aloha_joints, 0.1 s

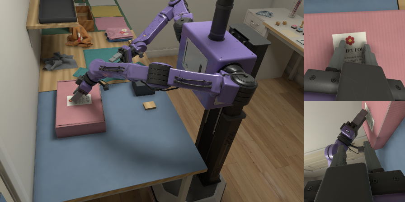R joints 68 112 73 135 62 -28 -69, 423 -307 172, 83 54 -14, -15 -3 -99, 39. L joints 95 -22 53 45 74 50 -131, 633 -184 92, 58 -19 -79, -31 -95 0, 37. Torso joints 729. Base. Camera 631 825 896, -28 -71 -64, -95 31 7
[1.661, -0.392, 0.930, 0.783, 1.295, 0.879, -2.295, 0.40, 1.184, 1.949, 1.279, 2.348, 1.090, -0.492, -1.205, 0.42, 0.729, 0.000, 0.000, 0.000]

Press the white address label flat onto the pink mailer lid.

[1.694, -0.355, 0.960, 0.874, 1.237, 0.901, -2.241, 0.40, 1.186, 1.946, 1.274, 2.346, 1.093, -0.493, -1.210, 0.42, 0.731, 0.000, 0.000, 0.000]
